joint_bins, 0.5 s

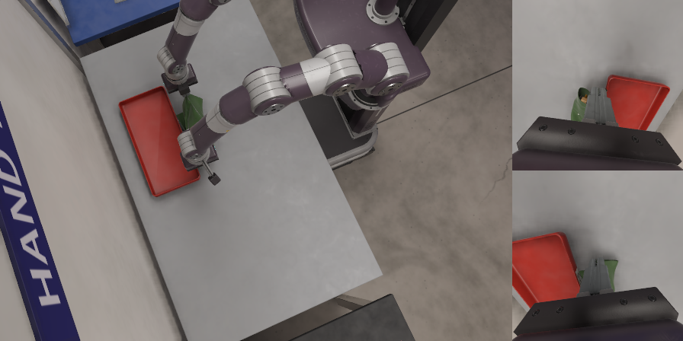R joints -11 58 20 70 0 31 -79, 525 -96 65, 1 0 -100, -100 -1 -1, 2. L joints -3 56 18 67 0 39 -87, 552 161 103, -1 0 -100, 100 0 -1, 2. Torso joints 795. Base. Camera 514 528 1462, -7 -21 -98, -93 38 -1

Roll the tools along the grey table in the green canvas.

127 126 133 133 128 120 129 13 126 133 138 133 128 108 130 0 128 128 128 128
